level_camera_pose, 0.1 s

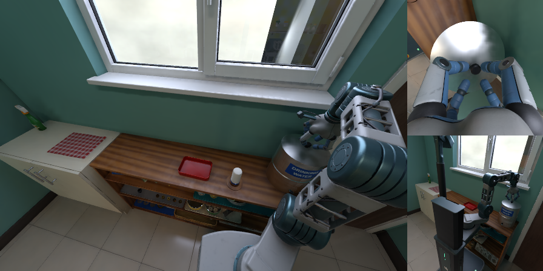R 492 435 442, 16 96 24, 96 -21 20, 41, tips 0 -30 157, 29 0 157, 0 29 157, -29 0 156. Base. Camera 768, 0 67 74, 100 0 0
R623609360516596524596479520041t500500500i500500500m500500500r500500500 B500500500

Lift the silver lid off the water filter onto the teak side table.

R624614362513597521596483520028t500508497i488500496m500488496r511500496
